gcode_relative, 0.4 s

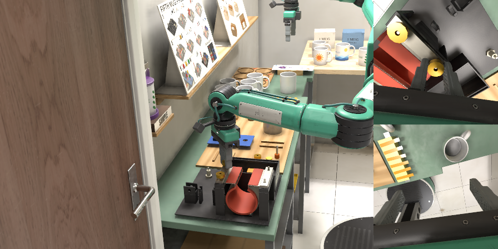R 517 -397 307, 0 0 -100, 0 -100 0, 110. L 512 596 145, 0 0 -100, 67 -74 0, 25. Base. Camera 69 1851 849, 38 -84 -39, -92 -38 -7

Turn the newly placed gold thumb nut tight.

T2 G91 G1 X0.0 Y0.0 Z0.0 A-0.2 B-0.1 C-48.0 S0.2
